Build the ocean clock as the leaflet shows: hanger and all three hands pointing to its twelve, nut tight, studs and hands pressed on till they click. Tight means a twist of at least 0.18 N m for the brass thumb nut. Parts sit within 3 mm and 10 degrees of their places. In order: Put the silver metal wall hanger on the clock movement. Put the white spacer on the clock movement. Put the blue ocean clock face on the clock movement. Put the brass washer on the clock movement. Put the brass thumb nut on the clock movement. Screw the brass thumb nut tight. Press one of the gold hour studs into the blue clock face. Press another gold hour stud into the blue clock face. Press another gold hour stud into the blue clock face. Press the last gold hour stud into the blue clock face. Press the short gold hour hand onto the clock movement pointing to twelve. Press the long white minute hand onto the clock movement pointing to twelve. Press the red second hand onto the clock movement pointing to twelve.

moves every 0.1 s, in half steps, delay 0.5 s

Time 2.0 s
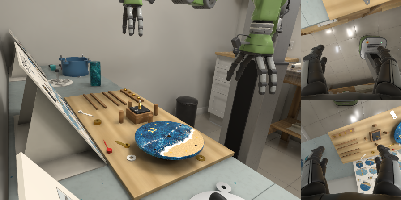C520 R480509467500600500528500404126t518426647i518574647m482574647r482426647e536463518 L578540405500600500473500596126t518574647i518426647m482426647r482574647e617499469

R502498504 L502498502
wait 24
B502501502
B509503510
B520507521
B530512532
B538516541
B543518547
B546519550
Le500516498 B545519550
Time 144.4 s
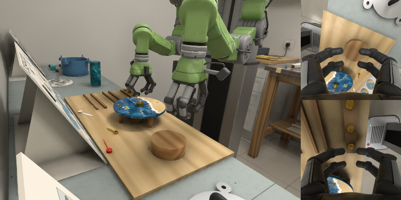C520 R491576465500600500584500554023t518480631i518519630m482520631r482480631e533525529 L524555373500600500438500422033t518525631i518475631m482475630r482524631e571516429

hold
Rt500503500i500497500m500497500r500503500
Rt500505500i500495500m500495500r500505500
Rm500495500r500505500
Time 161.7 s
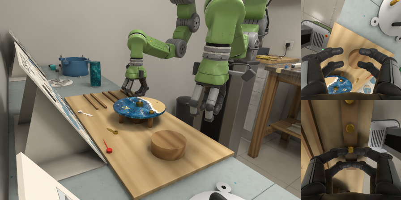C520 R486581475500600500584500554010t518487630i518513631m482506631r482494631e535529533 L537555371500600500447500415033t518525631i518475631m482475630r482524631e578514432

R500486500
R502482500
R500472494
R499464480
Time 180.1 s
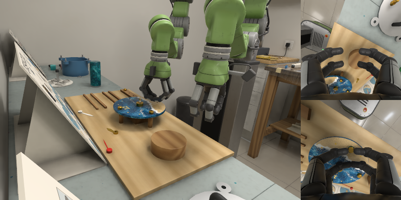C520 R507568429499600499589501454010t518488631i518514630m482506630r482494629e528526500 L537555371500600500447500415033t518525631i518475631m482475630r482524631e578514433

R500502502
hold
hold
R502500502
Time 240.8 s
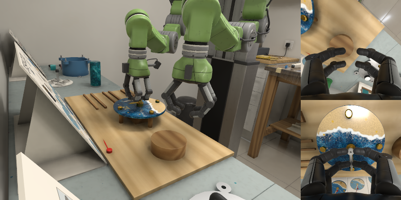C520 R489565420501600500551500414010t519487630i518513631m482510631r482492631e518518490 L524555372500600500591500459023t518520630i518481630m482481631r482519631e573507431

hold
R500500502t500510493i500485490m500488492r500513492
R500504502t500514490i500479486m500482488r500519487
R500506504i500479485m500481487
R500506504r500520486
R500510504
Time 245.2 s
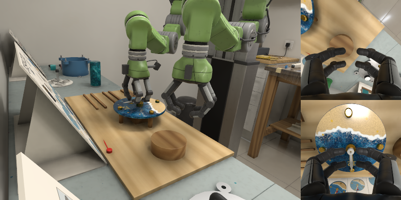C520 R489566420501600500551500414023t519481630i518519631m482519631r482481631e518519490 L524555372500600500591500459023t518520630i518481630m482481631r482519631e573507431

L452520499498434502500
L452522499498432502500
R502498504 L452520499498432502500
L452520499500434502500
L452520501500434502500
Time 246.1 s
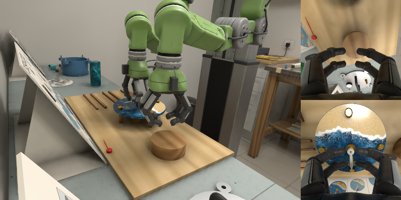C520 R489566420501600500551500414023t519481630i518519631m482519631r482481631e518519490 L506564371500600500590499544023t518520630i518481630m482481631r482519631e562503425

Re498496498 L452520499500434502500e461504482
L452520499498434502500
L452520499498432502500
L454520500498436502500
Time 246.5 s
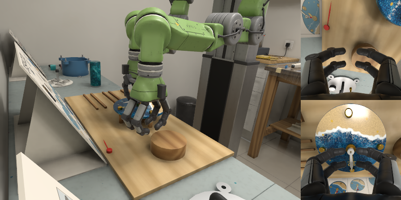C520 R489566420501600500551500414023t519481630i518519631m482519631r482481631e518519490 L495569370501600500556500583023t518520630i518481630m482481631r482519631e554500421

L460516500498450502500
L468512502498468502500
L482506501500484502500
L496500502
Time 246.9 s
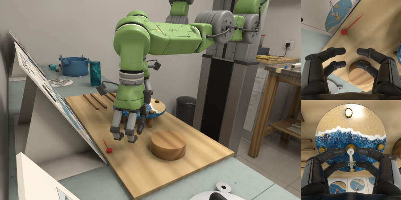C520 R489566420501600500551500414023t519481630i518519631m482519631r482481631e518519490 L484574369501600500508500600023t518520630i518481630m482481631r482519631e545499417

hold
hold
hold
hold
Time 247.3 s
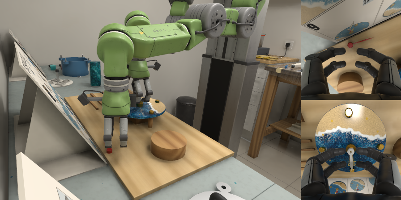C520 R489566420501600500551500414023t519481630i518519631m482519631r482481631e518519490 L478577369500600500487500599023t518520630i518481630m482481631r482519631e539495414

hold
hold
hold
hold
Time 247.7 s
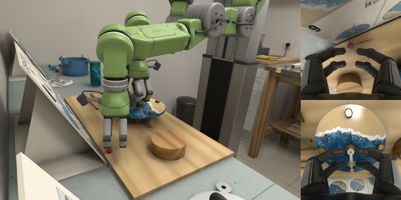C520 R489566420501600500551500414023t519481630i518519631m482519631r482481631e518519490 L478577369500600500487500599023t518520630i518481630m482481631r482519631e539496414

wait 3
Re498496498 L504516502498502500500e500516500
Re498494498 L506532502498504500500e500530498
Re498494498 L506534502500504500500e498528498
Re498494498 L502524500e498520496
L502512502
hold
hold
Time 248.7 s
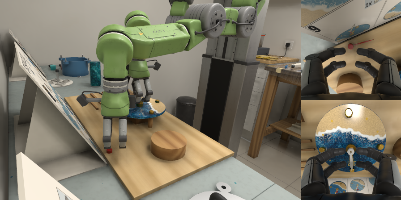C520 R489566420501600500551500414023t519481630i518519631m482519631r482481631e518518490 L479579369500600499488501599023t518520630i518481630m482481631r482519631e539499415

Lt500497501i500503500m500503500r500497500
Lt500494501i500505500m500505500r500495500
Lm500505500r500495500
Lt500496500i500505500m500505500r500495500
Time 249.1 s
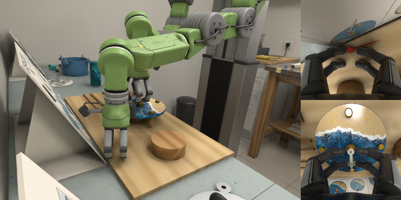C520 R489566420501600500551500414023t519481630i518519631m482519631r482481631e518518490 L479584369500600500489500599023t518520630i518481630m482481631r482519631e539502414

Lt500497500i500505500m500505500r500495500
Lt500502500i500499500m500505500r500495500
Li500499500m500505500r500494500
Lt500502499m500505499r500494499
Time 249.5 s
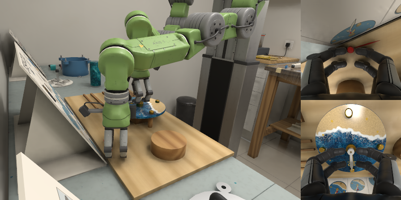C520 R489566420501600500551500414023t519481630i518519631m482519631r482481631e518518490 L479584369500600500489500599014t519514631i518485631m482485631r482514631e539502414

Lm500505500r500495500
Lt500497499i500503499m500502499r500498499
Lt500495498i500507497m500504497r500496497
Lt500497500i500502499m500503499r500498499
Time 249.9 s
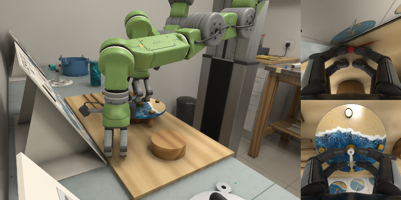C520 R489566420501600500551500414023t519481630i518519631m482519631r482481631e518518490 L479584369500600500489500599014t519515631i518485631m482490631r482509631e539502414

Li500502499m500503499r500497499
Lt500497499i500504498m500506498r500494497
Lm500506497
Lt500496498i500506498m500506497r500493497
hold
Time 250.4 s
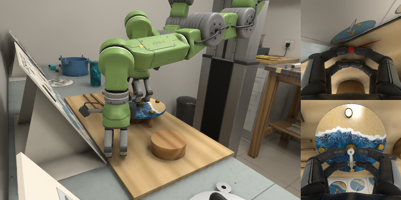C520 R489566420501600500551500414023t519481630i518519631m482519631r482481631e518518490 L479584369500600500489500599010t518513630i518487630m482494631r482505631e539502414

hold
L502496502m500506497
L502490502
L502486504
L506480506500498500500t500496498i500506497m500508496r500492496
L521480513500492500500e521516513
L535484520500488500500t500494497i500508496m500509495r500491494e533526522
Re498508496 L541492522500486500500e517512511
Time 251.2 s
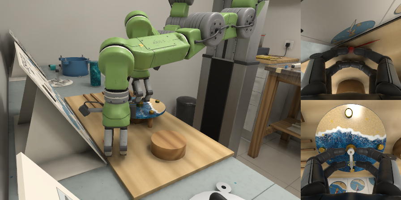C520 R489566420501600500551500414023t519481630i518519631m482519631r482481631e518518490 L479583369500600500489500599009t518513630i518488631m482494631r482505631e539502414

L535500520500486500500i500509496m500510495r500490494e527514517
L521510513e515518511
L508514506e500512500
L500514502
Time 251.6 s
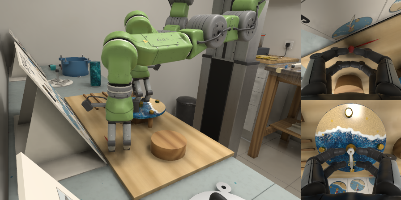C520 R489566420501600501551500414023t519481630i518519631m482519631r482481631e518517490 L483580371500600500484500599009t519513630i518488631m482494631r482505631e544505418

L500510502
L502506504500498500500
L502504504
hold
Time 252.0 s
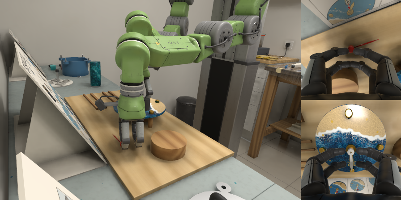C520 R489566420501600500551500414023t519481630i518519631m482519631r482481631e518519490 L488581373500600500478500598009t519512631i518487631m482494631r482505631e549508421

hold
hold
Lt500495498i500507497m500508496r500492496
Lt500498499i500502499m500503499r500497499
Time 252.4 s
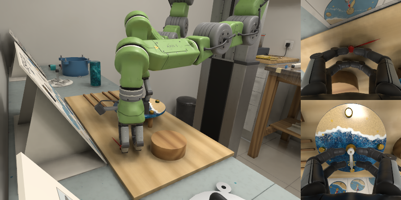C520 R489566420501600500551500414023t519481630i518519631m482519631r482481631e518519490 L487583373500600500477500597009t519512631i518487631m482494631r482505631e549508420

Lt500501500i500499500m500499500r500501500
Lt500502500
Lt500503500i500498500m500498499r500502499
Lt500503500i500497500m500498499r500502499
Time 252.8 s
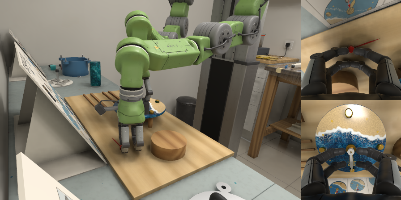C520 R489566420501600500551500414023t519481630i518519631m482519631r482481631e518519490 L487583373500600500477500597009t519512631i518488631m482494631r482505631e548508420

Lt500506500i500493500m500493499r500507499
Lt500507500i500492500m500489500r500512500
Lt500504500i500496500
Lt500499500m500494500r500507500
Lt500498500i500501500
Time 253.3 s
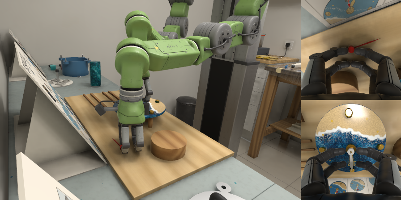C520 R489566420501600500551500414023t519481630i518519631m482519631r482481631e518519490 L488584373500600500477500597014t519515631i518486631m482492631r482508631e548509420

hold
Li500501500
hold
hold
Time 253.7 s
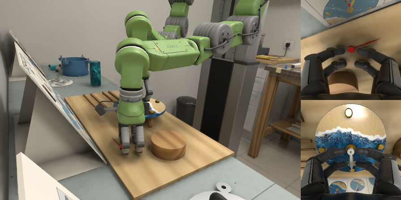C520 R489566420501600500551500414023t519481630i518519631m482519631r482481631e518519490 L488584373500600500477500597025t518521631i518480631m482482631r482519631e548508420

L500488502500516500500
L500482502500536500500
L500484504500552500500
L500490504500564500500
L500494504500568502500
L500494502500570502500
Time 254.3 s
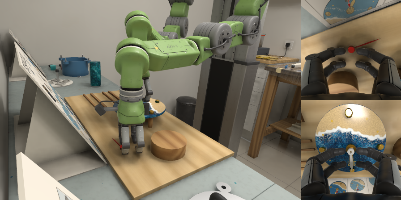C520 R489566420501600500551500414023t519481630i518519631m482519631r482481631e518519490 L487582373500600500486500599023t519519631i518481631m482481631r482520631e548508420

L500494502500570500500
L498492504500570500500
L498494504502570500500
L498494504502570502500
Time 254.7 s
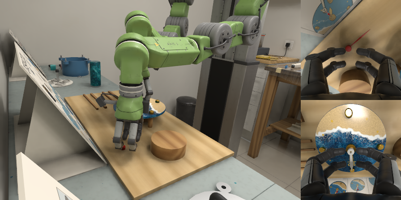C520 R489566420501600500551500414023t519481630i518519631m482519631r482481631e518519490 L487580374499600500533500594023t519519631i518481631m482481631r482520631e549509421

L498492502500570502500
L500494504500570500500
L498494504502570500500
L500494504502568500500
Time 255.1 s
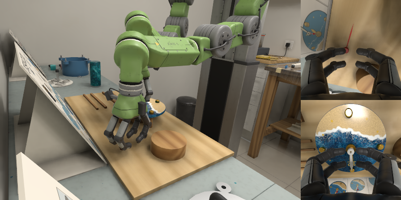C520 R489566420501600500551500414023t519481630i518519631m482519631r482481631e518519490 L487579374499600501577500564023t518519631i518481631m482481631r482520631e548510420

L500494502500568500500
L498494502500570500500
L498494504502570498500
L498494504502570498500
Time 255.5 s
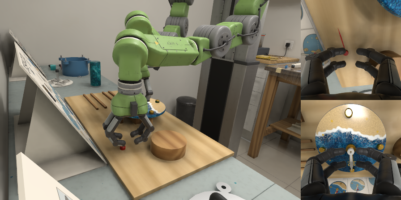C520 R489566420501600500551500414023t519481630i518519631m482519631r482481631e518519490 L486579374499600503598500522023t518519631i518481631m482481631r482520631e548510420

L496494504500568500500
L498496504500568500500
L498494504500570498500
L498496504500570498500
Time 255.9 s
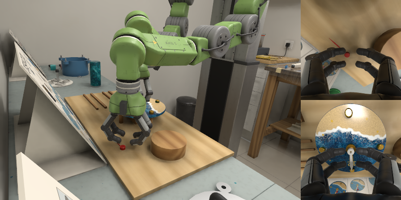C520 R489566420501600500551500414023t519481630i518519631m482519631r482481631e518519490 L486578374501600504595500470023t519519631i518481631m482481631r482520631e546510419

L496496504500570498500
L496498506500570498500
L496498506500570500500
L496498506500570500500
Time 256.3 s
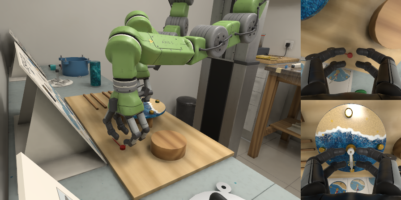C520 R489566420501600500551500414023t519481630i518519631m482519631r482481631e518519490 L485577374504600503567500426023t519519631i518481631m482481631r482520631e545510419

L496496504500568498500
L498498504500568498500
L498498504498570498500
L498500506498570498500
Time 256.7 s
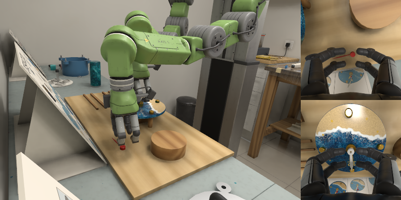C520 R489566420501600500551500414023t519481630i518519631m482519631r482481631e518519490 L484577375506600501520500402023t519519631i518481631m482481631r482520631e543511419

L496498506500570500500
L496498506500568500500
L496498504498564498500
L496496504498556498500
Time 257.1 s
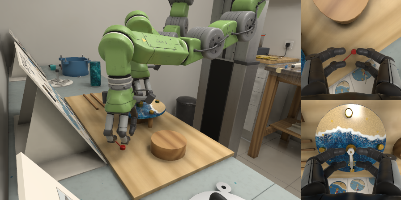C520 R489566420501600500551500414023t519481630i518519631m482519631r482481631e518519490 L483577375507600497467500406023t519519631i518481631m482481631r482520631e543513420

L498496504498534500500
hold
hold
hold
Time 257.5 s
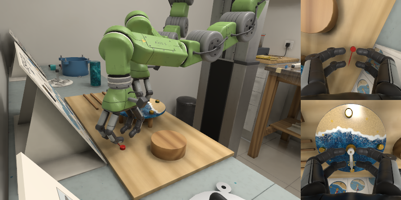C520 R489566420501600500551500414023t519481630i518519631m482519631r482481631e518519490 L482577375506600494425500434023t518519631i518481631m482481631r482520631e543515422

hold
hold
hold
hold
